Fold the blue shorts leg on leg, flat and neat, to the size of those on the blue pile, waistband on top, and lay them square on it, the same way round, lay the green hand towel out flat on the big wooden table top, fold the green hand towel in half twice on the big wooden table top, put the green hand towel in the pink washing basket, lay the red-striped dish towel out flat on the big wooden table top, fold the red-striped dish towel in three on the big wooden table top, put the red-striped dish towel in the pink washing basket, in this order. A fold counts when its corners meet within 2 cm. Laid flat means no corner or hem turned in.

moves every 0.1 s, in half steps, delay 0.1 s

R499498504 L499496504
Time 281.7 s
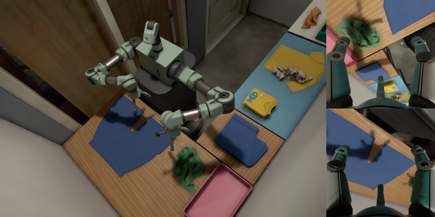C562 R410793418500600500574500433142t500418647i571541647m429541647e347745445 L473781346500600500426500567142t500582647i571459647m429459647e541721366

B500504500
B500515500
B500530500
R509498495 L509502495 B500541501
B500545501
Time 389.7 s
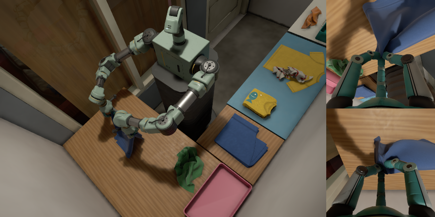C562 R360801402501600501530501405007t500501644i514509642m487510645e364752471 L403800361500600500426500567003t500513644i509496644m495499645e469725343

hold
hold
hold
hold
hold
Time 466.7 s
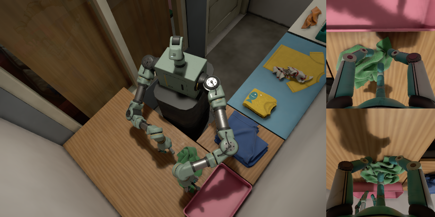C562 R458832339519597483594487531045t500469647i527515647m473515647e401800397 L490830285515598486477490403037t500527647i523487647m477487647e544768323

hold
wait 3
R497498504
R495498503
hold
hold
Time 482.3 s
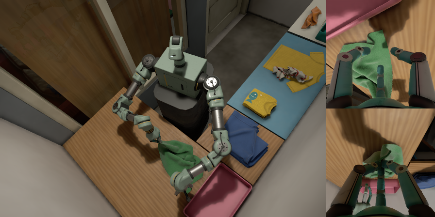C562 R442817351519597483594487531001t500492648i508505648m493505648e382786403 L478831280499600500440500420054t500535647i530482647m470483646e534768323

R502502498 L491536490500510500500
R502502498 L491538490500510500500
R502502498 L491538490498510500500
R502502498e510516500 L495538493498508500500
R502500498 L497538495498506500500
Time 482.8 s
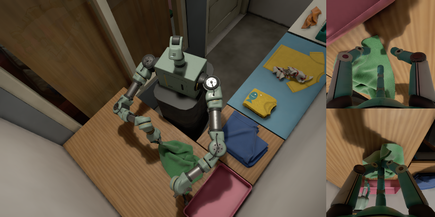C562 R442818350518597483594487531001t500492648i508505648m493505648e383787402 L476840277500600500434500425054t500535647i530482647m470483646e529773323

R502500498 L496538499500506500500
R500500498 L498536500
R500500498 L498532502
R500500498 L500522502
L499516504
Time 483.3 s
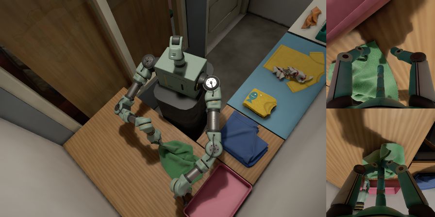C562 R443819349518597483594487531001t500492648i508505648m493505648e384789402 L475849276500600500432500427054t500535647i530482647m470483646e526777325

hold
R500498502
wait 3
L499498504
L501500504
L501504504
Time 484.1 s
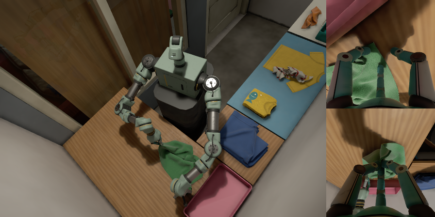C562 R443819348518597483594487531001t500492648i508505648m493505648e384789402 L475851276500600500432500427054t500535647i530482647m470483646e526778325

L501504504
L499506504
L499506504
L499508504
Lm500500501
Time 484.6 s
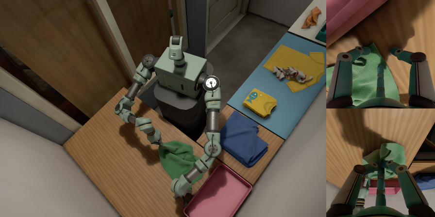C562 R443819349518597483594487531001t500492648i508505648m493505648e384789402 L475852276500600500432500427054t500535647i530482646m470482646e525778325

hold
hold
Lt500495500i496502500m504503500
hold
L501504504t500495500
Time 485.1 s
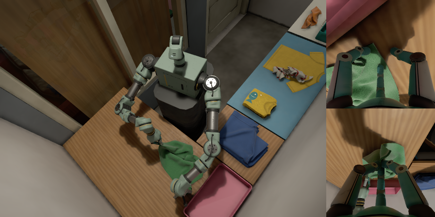C562 R443819349518597483594487531001t500492648i508505648m493505648e384789402 L475852276500600500432500427051t500532647i530482646m471483646e524778325

Lt500495500i496502500m504503500
Lt500495500i497502500
Lt500495500i497502500m504502500
Lt500495500i497502500m504502500
Lt500495500
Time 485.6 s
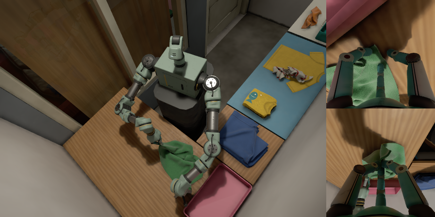C562 R443819348518597483594487531001t500492648i508505648m493505648e384789402 L475852276500600500432500427039t500524647i526485646m475486646e525778325

Lt500495500i497502501m503502501
Lt500495500i497502501m503502501
Lt500495500m503502500
Lt500495500i496502500m504503500
Lt500495500i496502500m505503500
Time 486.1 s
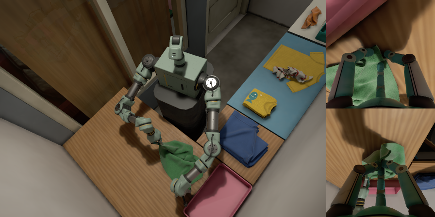C562 R443819349518597483594487531001t500492648i508505648m493505648e384789402 L475852276500600500432500427029t500516647i523487647m479488646e525778325

Lt500495500i496502500
Lt500495500i496502500m504502500
Lt500495500i496502500m504502500
Lt500495500i496502500m504502500
Lt500495500i497502500m504502500
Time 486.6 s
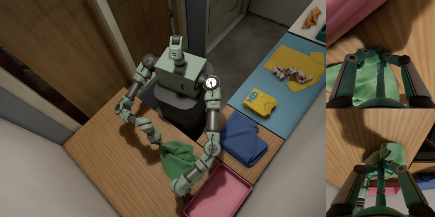C562 R443819348518597483594487531001t500492648i508505648m493505648e384789402 L475852276500600500432500427016t500509647i518490646m484491646e525779325

Lt500495500i497502501
Lt500495500i497502501m504502501
Lt500494499i497502500m504502500
Li496503500m504503500
Lt500495499i495503500m501501500
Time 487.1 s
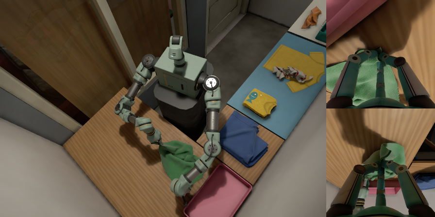C562 R443819349518597483594487531001t500492648i508505648m493505648e384789402 L475852276500600500432500427008t500504648i515492647m487491647e525778325

Lt500498499
Lt500492496i493504496m508506496
L501506504t500482489i480512487m521513487
L501504504t500473481i470518476m532519475
Lt500471479i468519473m533520472
L501504504
hold
L501504506
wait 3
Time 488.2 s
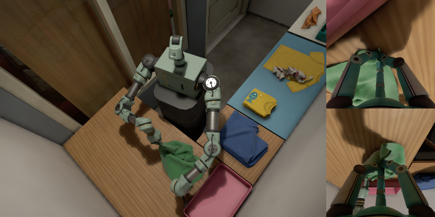C562 R443819348518597483594487531001t500492648i508505648m493505648e384789402 L475852276500600500432500427003t500502647i511491646m490492646e525778325

L501506506
hold
hold
Lm531520474
L501504506
hold
L501506506
hold
hold
L501504506
hold
L501506506
hold
hold
L501504506
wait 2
R495492505 L501494508
R492486509 L498480510
R486478514502500502500 L497458516
R483472519503500505500 L495436517
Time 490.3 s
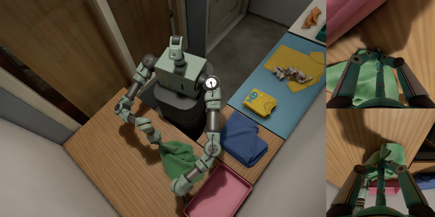C562 R442818349518597483594487531001t500492648i508505648m493505648e383787402 L475851277500600500432500427003t500502647i510491646m490492646e526777325

R478462525505500507500 L498418524498498500500
R473454528505500509500 L499408530498500502500
R470450532506500511500 L502404537497500504500
R468448533506500511500 L502404539497500504500
R468444533506500511500 L505406541497500504500
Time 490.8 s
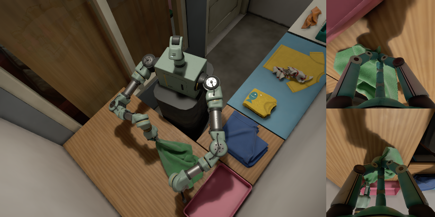C562 R437810354512598486595492530001t500492648i508505648m493505648e377774403 L475833282498600498432498427003t500501647i510491646m490492646e535767323

R466442533504500511500e476434508 L505406543498500502500
R466442533504500513500e478432509 L506406546497500504500
R468442533504500513500e482434509 L506406550495500503500i472520475
R468440533506502511500 L506408548
R468438531506502511500 L504406547498500502500
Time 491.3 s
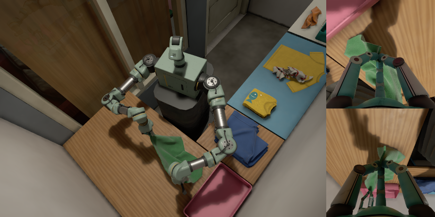C562 R429798361504599489595500530001t500492648i508505648m493505648e372758405 L476813291496600495432494427002t500501646i509491646m490492646e544757322

R468438531504500511500 L502408547498500502500
R470440532504500511500 L502408547498500502500
R470440532502500511500 L504410547498500502500
R470438532502500511500 L502408549497500504500
R470438532502500511500 L502410549
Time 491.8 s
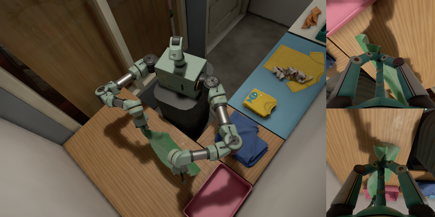C562 R422785367496600492595507529001t500492648i508505648m493505648e368742410 L476794301494600493432491427002t500501646i509491646m490492646e547747323

R470436532504500511500e495424530 L502410551497500504500
R471436530504502511500e497424532 L502410551
R471434530504502511500e500418536 L502412551498500502500
R473440528503500509500e502426539 L502420549498500502500
R478446525503500509500 L501428545498500502500
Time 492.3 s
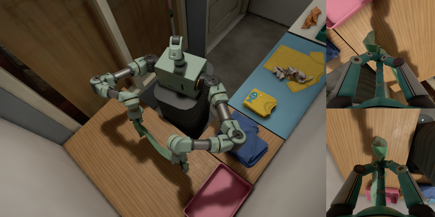C562 R416771373488599495595513529001t500492648i508505648m493505647e368724418 L477775311492599491433488427002t500501646i509491646m490492646e548736325

R483456519503500507500 L500442536
R487468514 L500456526
R492480509501500504500 L502476514500500500500
R497490506500500502500
hold
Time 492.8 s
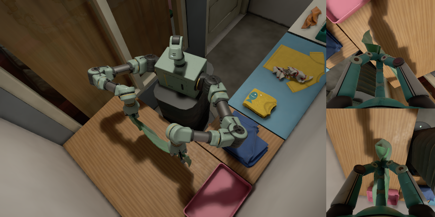C562 R412764377484599496594517529001t500492648i507505648m493505647e368717422 L477765317491599490433487427002t500501646i509491645m490492646e548730326

hold
hold
hold
hold
R500498502
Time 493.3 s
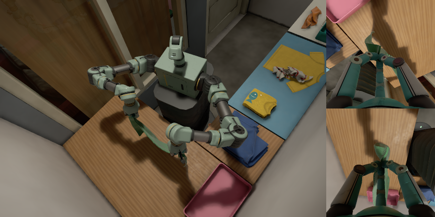C562 R412764377483599496594517529001t500492648i507505648m493505647e368717422 L477765317491599490433487427002t500501646i509491645m490492646e548730326

hold
hold
hold
hold
L499496504
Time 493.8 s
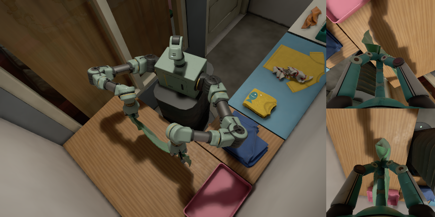C562 R412764376483599496594517529001t500492648i507505648m493505647e368717422 L477765317491599490433487427002t500501646i509491645m490492646e548730326

hold
hold
hold
hold
hold
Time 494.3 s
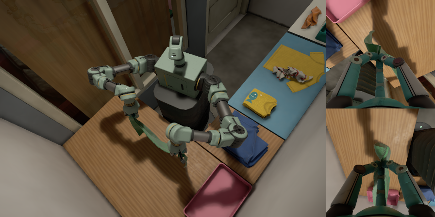C562 R412764376483599496594517529001t500492648i507505648m493505647e368717422 L477765317491599490433487427002t500501646i509491645m490492646e548730327

hold
hold
hold
hold
hold
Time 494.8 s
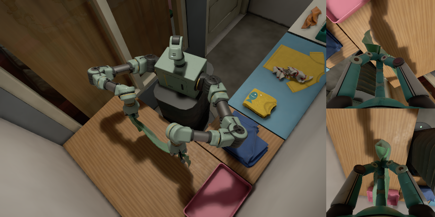C562 R412764376483599496594517529001t500492648i507505648m493505647e368717422 L477765317491599490433487427002t500501646i509491645m490492646e548730327

hold
hold
hold
hold
hold
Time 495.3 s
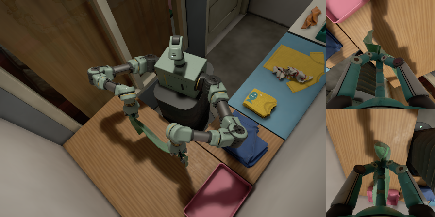C562 R412764376483599496594517529001t500492648i507505648m493505647e368717422 L477765317491599490433487427002t500501646i509491645m490492646e548730327

hold
hold
hold
hold
hold
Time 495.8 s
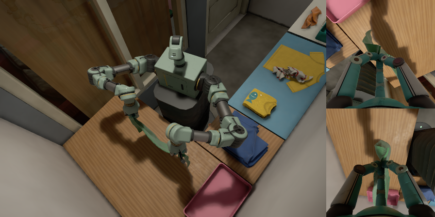C562 R412764376483599496594517529001t500492648i507505648m493505647e368717422 L477765317491599490433487427002t500501646i509491645m490492646e548730327

hold
hold
hold
hold
hold
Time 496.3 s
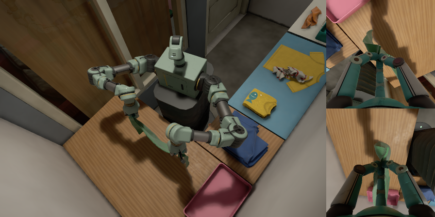C562 R412764376483599496594517529001t500492648i507505648m493505647e368717422 L477765317491599490433487427002t500501646i509491645m490492646e548730327

hold
hold
hold
hold
hold
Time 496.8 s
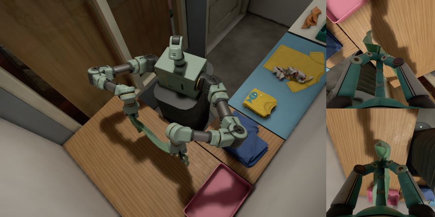C562 R412764376483599496594517529001t500492648i507505648m493505647e368717422 L477765317491599490433487427002t500501646i509491645m490492646e548730327

hold
hold
hold
hold
hold
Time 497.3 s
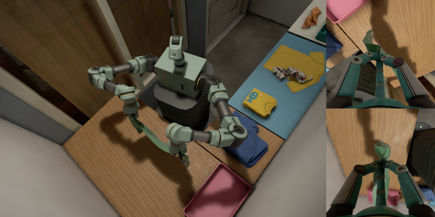C562 R412764376483599496594517529001t500492648i507505648m493505647e368717422 L477765317491599490433487427002t500501646i509491645m490492646e548730327

hold
hold
hold
hold
hold
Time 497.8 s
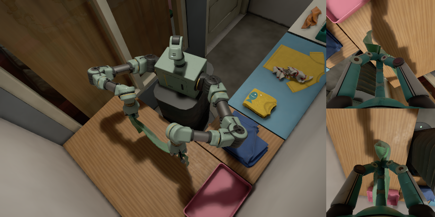C562 R412764376483599496594517529001t500492648i507505648m493505647e368717422 L477765317491599490433487427002t500501646i509491645m490492646e548730327

hold
hold
hold
hold
hold
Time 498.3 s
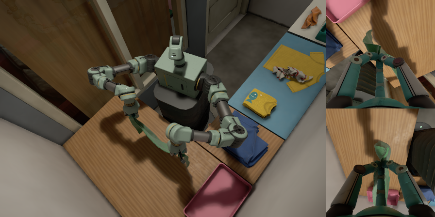C562 R412764376483599496594517529001t500492648i507505648m493505647e368717422 L477765317491599490433487427002t500501646i509491645m490492646e548730327

hold
hold
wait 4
R501498504 L501498504
R504498513 L506498511e500510498
R508498524 L513498518498500502500
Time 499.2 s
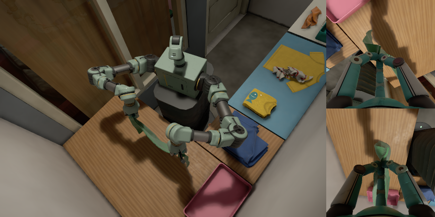C562 R412764377483599496594517529001t500492648i507505648m493505647e368717422 L477765317491599490433487427002t500501646i509491645m490492646e548731326

R514500539500500502500 L521500532
R518502552499500504500 L528500541
R522506561 L534504550
R524510565499500504500 L536508553498500502500
R524514563499500504500 L536512553
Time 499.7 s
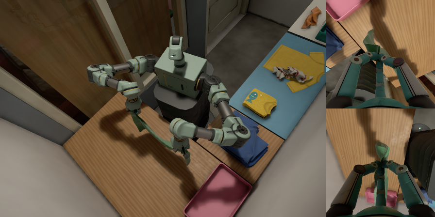C562 R416765386482598496594519529001t500492648i507505648m493505647e368714426 L482765325490599489433485428002t500501646i509491645m490492646e554733327

R522518561499502504500 L532516548
R520520552499502504500 L530518541
R519524546499500504500e501502492 L524522537500500502500
R516526537499500504500e502508486 L521524532
R513528531499500504500 L518526525498500502500
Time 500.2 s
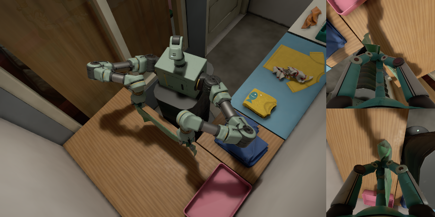C562 R420770397478597495593522529001t500492648i507505648m493505647e368712427 L489770334488599488433483428002t500501646i509491645m490492646e560737328

R510532522 L513530520
R510538516502500502500 L510534514
R508546512 L506544511
R505554509 L505554507
R501554504 L502554502
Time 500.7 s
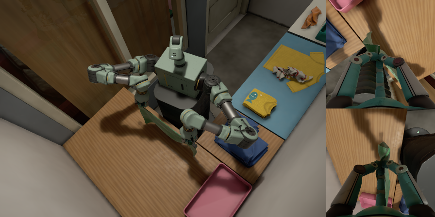C562 R422777401476597495593524529001t500492648i507505648m493505647e369715423 L491777337488598487433482428002t500501646i509491645m490492646e562741328

R494550497 L494548497
R485540483498500498500 L482540485
R472534473501500496500 L472534473
R463528465e468566509 L465528466
R460526463e470560511 L462524463
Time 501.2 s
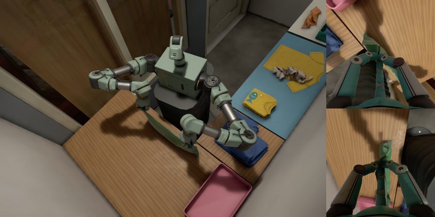C562 R420788398477597495593523529001t500492648i507505648m493505647e367724420 L489788335488598487433483428002t500501646i509491645m490492646e561748327

R462522463502500498500e476552510 L462520463
R462518463e478546512 L464518463
R464516463503500496500 L464516463
R464516463 L464516463
R464518463503502496500 L464518463
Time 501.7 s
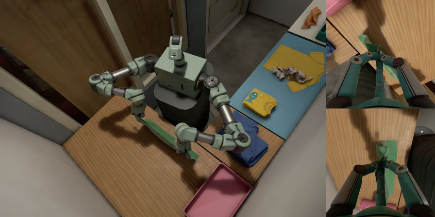C562 R411793389480598498593520529001t500492648i507505648m493505647e361737423 L480793325488599487433483428002t500501646i509491645m490492646e554751324

R466520464 L465520466
R465522466502500498500 L467522466
R467524466502500498500 L469524466
R469528468502500498500 L469526468
R471530469502500498500 L468528470
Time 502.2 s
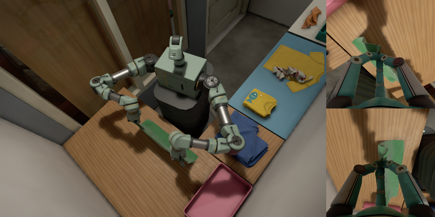C562 R403799381482598500594517529001t500492648i507505648m493505647e359745423 L472799317488599487433483428002t500501646i509491645m490492646e548754323

R470534471502500498500 L470532471
R470534471502500498500 L470534471
R472536471 L472538471
R474538473500500498500 L474538471
R476536476500500498500e503554496 L476536476
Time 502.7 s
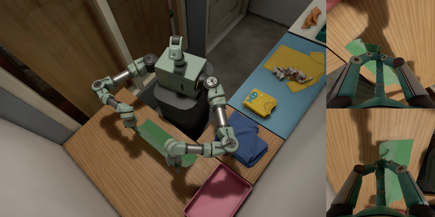C562 R397807373483599502594515530001t500492648i507505648m493505647e358754423 L466807310488599487433483428002t500501646i509491645m490492646e542758322

R479532478 L479532480e474530500
R484526485502500498500 L484524485
R489520490 L489520490
R495510495
L498502500
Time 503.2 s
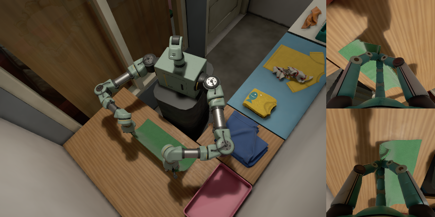C562 R393814369485599504594513530001t500492648i507505648m493505647e359761422 L462813305488598487433483428002t500501646i509491645m490492646e538763322

hold
hold
hold
hold
R502496500 L502498500
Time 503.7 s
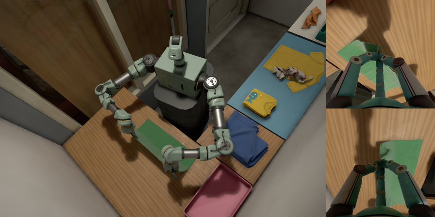C562 R393814369485599504594513530001t500492648i507505648m493505647e359762422 L462814305488598487433482428002t500501646i509491645m490492646e538763322

hold
hold
hold
hold
R498502498 L498504498
R493510495 L493510493
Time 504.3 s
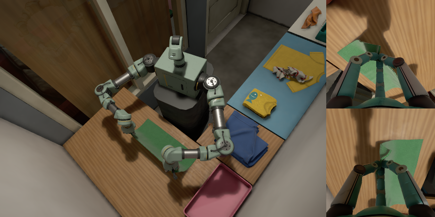C562 R393814369485599504594514530001t500492648i507505648m493505647e359761422 L462814305488598487433482428002t500501646i509491645m490492646e538763322

R488520488502502498500 L486522487
R481526483505502497500 L481530483500500500500
R477534478 L477540478
R474540475505500497500 L476546474502500498500
R474542473505500497500 L472548473
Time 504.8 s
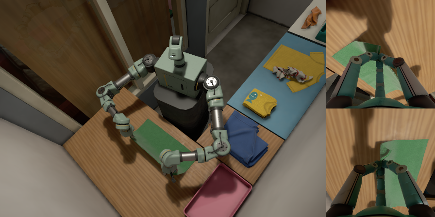C562 R389820364487599506595511530001t500492648i507505648m493505647e360767421 L458821300489599488433483428002t500501646i509491645m490492646e533767322

R472542473507500495500 L472548471
R472542471507500497500 L470548471500500500500
R472544471507500497500 L472550471500498498500
R472544471505500495500 L472548471502500498500
R472542473507502493500 L472550471502500498500
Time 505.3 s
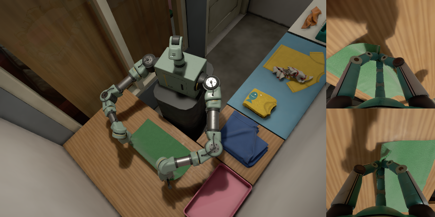C562 R383830358490599512595506530001t500492648i507506648m494505647e364775417 L451833294490599490433486427002t500501646i509491646m490492646e524772324

R472542473510502491500 L472550471503500496500
R472542473510502489500 L472550473503500496500
R472542471512500488500 L472550473503500496500
R472542471510502488500 L472548471505500497500
R474538471511502486500 L472542471505500495500
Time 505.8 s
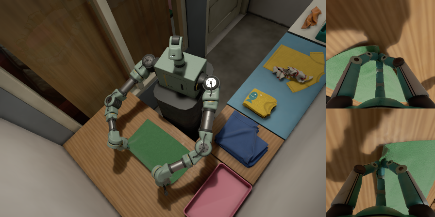C562 R376840351499598521596495529001t500492648i507506648m494506647e372781410 L445844287493600493432490427002t500501646i509491646m490492646e509777327

R476534476509502485500 L476534474
R479524480506500487500 L481524481503500496500
R486518487506500491500 L488516488
L495506495500500498500
R500500500
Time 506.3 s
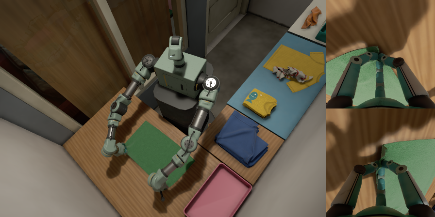C562 R372847347509596526595484527001t500493648i507506648m494506647e382782401 L440851282496600496432494427002t500501646i509491646m490491646e492777334

hold
hold
L505496507
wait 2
R503496507
hold
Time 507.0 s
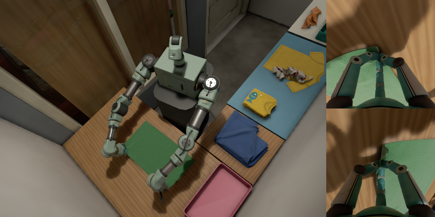C562 R372847347508596526595484527001t500493648i507506648m494506647e382782401 L440851282496600496432494427002t500501646i509490646m490492646e490777335

R505496507
hold
hold
hold
R501496504t500530479m533479469 Lt500474480
R501496504498500500500t500519487i476485480m523485480 Lt500486488i481515484m521515483
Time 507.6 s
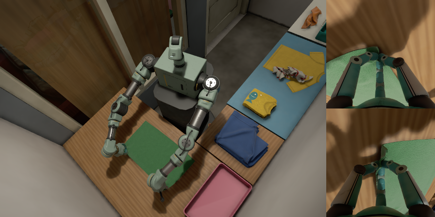C562 R372847347508596526595485527001t500493648i507506648m494506647e381782401 L440851282496600496432494427002t500501646i509490646m490492646e490777335

R500496502496500501500t500498496i497497494m502497494 L507496505t500510498i501504496m501503496
R500498502493500503500t500483499i513506499m486506499 Lt500522500i515495501m486494501
R498500500493500505500t500481500i516508499m483508500 L509496506t500526501i518492502m483491502
R498500500493500505500t500482501i518510501m482510502 L509494506t500524501i517491503m482490503
R498500498493500505500t500493500i509505501m491505501 L511494506t500511500i508496501m492495501
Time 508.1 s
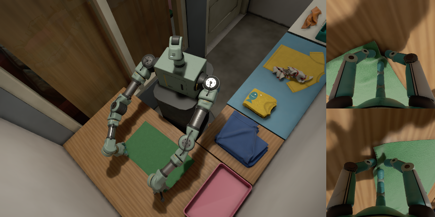C562 R371847346506597522595488528033t500474647i521512646m479512646e379783403 L441851281496600496432494427040t500528646i524486646m476486647e491777335

R498500500491500505500t500499500i502502500m498501500 L511494506t500502500i502499500m498499500
R496500499491500505500i499499500 L509496506498500502500
R494500499491500505500 L509496506
R494500497491500505500t500501500 L510496504
R496500497493500505500 L510496504
